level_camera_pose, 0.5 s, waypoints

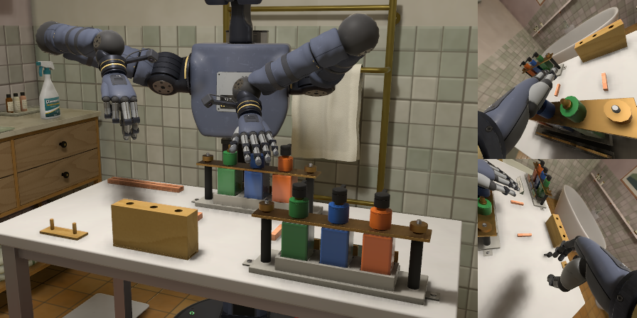R -259 234 1230, 0 100 0, 39 0 -92, 39, tips 15 20 124, 24 73 125, 6 74 126, -10 41 66, -22 39 60. L 21 322 1228, 2 98 -22, -11 22 97, 30, tips 55 -103 75, 27 -143 97, 5 -153 102, -18 -145 97, -40 -123 85. Base. Camera 1277, 0 24 97, 100 0 0
R435559557500600500539500408039t500500500i500500500m500500500r500500500l500500500 L505581557502598478489522597030t500500500i500500500m500500500r500500500l500500500 B500500500

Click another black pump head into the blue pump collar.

Rl500500499 L505582557502598478489522597030t501499499l500499500
